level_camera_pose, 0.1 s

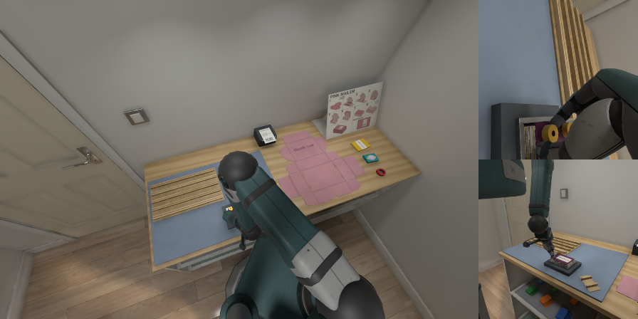R -28 950 266, 15 94 31, -89 -1 46, 11, tips 16 29 124, 15 66 125, 6 43 71. Base. Head 26 57. Camera 1023, 0 84 54, 100 0 0
R493737316515594531411499546011t500500500i500500500m500500500 B500500500 E500500

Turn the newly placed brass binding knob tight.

R493738316511579560402499518007t500504499i500497499m500500503 E499500
